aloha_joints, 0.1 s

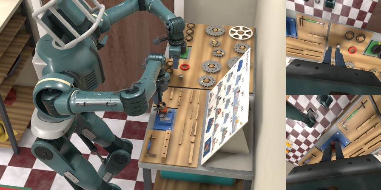R joints 104 12 -102 103 -78 79 121, 376 22 84, 0 0 -100, 53 85 0, 13. L joints 93 55 -85 111 -86 96 -124, 425 232 111, -1 0 -100, 1 100 0, 13. Torso joints 362. Base. Camera 630 -1411 1428, -16 73 -67, 98 17 -5
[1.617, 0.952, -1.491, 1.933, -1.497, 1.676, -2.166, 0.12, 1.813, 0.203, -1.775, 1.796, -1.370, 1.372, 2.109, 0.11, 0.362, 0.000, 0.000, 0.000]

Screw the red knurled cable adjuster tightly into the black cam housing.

[1.619, 0.952, -1.490, 1.932, -1.496, 1.678, -2.166, 0.12, 1.847, 0.199, -1.806, 1.805, -1.352, 1.342, 2.590, 0.07, 0.362, 0.000, 0.000, 0.000]
